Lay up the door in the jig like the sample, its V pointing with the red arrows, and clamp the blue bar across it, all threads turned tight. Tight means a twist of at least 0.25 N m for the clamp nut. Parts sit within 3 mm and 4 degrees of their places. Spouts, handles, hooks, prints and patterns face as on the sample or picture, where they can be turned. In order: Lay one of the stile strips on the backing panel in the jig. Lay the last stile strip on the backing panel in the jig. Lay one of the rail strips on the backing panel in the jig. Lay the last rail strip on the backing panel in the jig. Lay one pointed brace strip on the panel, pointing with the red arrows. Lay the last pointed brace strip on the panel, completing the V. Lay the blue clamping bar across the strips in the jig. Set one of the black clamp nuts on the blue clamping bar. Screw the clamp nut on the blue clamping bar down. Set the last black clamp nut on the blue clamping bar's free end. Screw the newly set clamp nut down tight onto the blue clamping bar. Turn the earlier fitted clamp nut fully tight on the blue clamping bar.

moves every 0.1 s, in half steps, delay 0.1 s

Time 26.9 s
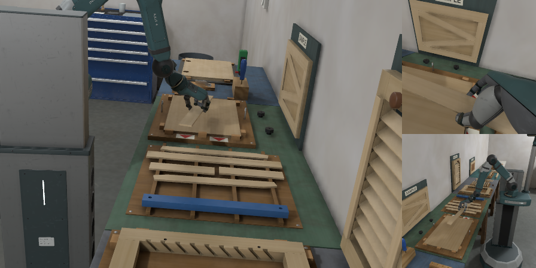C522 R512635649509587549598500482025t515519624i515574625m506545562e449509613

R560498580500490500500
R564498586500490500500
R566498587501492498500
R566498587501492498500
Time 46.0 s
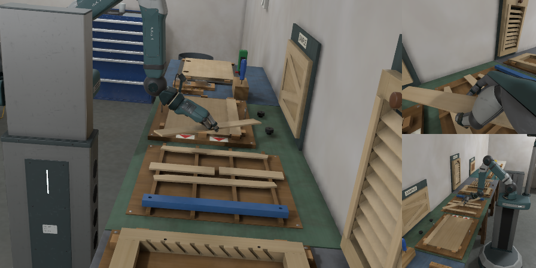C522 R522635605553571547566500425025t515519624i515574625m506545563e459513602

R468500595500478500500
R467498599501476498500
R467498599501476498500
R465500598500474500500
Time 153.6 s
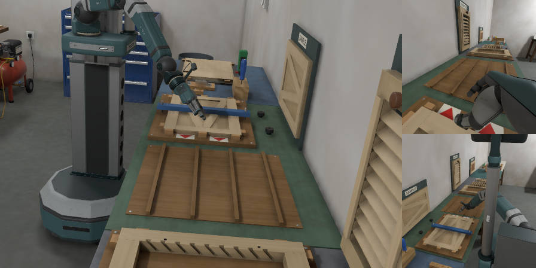C522 R518638642566575502505499400029t515516624i515578626m506544574e431548720

B555502548
B560503553
R500500500 B564503556
R501500503 B567504558
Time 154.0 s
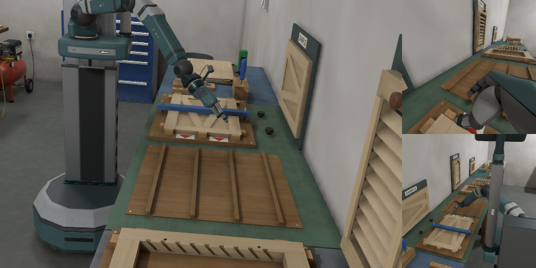C522 R539638641565575512519499402029t515516624i515578626m506544574e442548706

B568504559
B567504558
B564503555
B561503552
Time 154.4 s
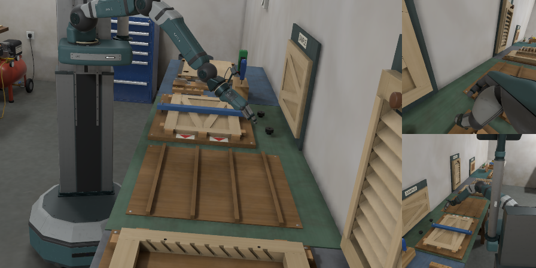C522 R565638644561575524536499407029t515516624i515578626m506544574e457548690

B556503549
B550503544
B543502536
R498498499 B535501528
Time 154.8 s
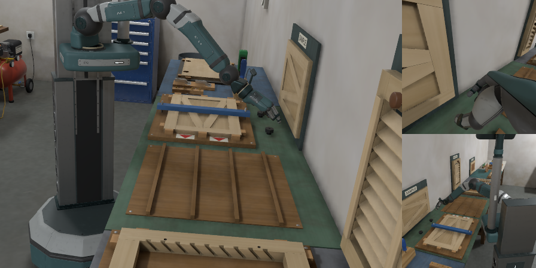C522 R586639650557575533550500414029t515516624i515578626m506544574e473548679

B525501521
B515501513
R497498501 B505501505
hold
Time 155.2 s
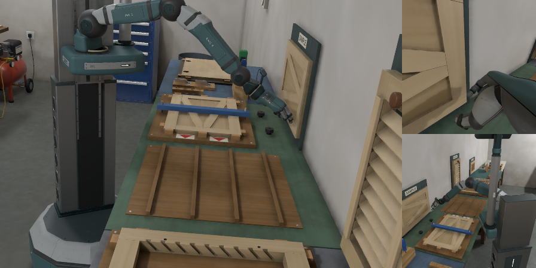C522 R595639652555575536556500417029t515516624i515578626m506544574e480548673

hold
hold
hold
hold
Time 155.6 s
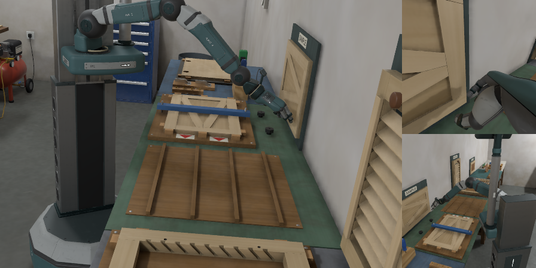C522 R595638652555575536556499417029t515516624i515578626m506544574e480548673

hold
hold
hold
B500500500
Rt500496501i501505501m500500506
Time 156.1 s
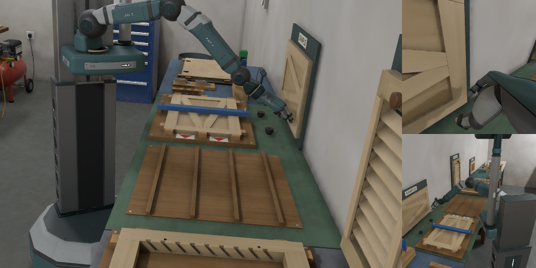C522 R595638652555575536556499417029t515516624i515578626m506544574e480548673

Rt500487501i501514501m499503522
Rt500478500i504519500m499525543
Rt500476498i506521498m499557544
Ri505513499m501559528
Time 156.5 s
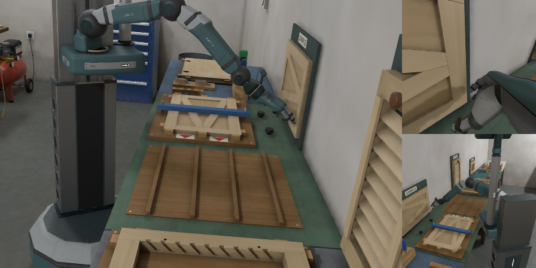C522 R595638652555575536556499417058t515500625i518594626m505554608e480548673

Ri505509498m501536507
Rm501516499
hold
hold
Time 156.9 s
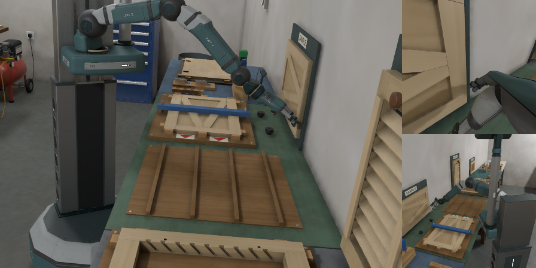C522 R595638652555575536556499417096t515488623i523604625m506604625e480548673

hold
hold
R499500504497496503500t500514501i500491500m501490500
R497498507494492504500t500516501i500488500m501487500
R496496516488488508500t500514501i500489500m500487500
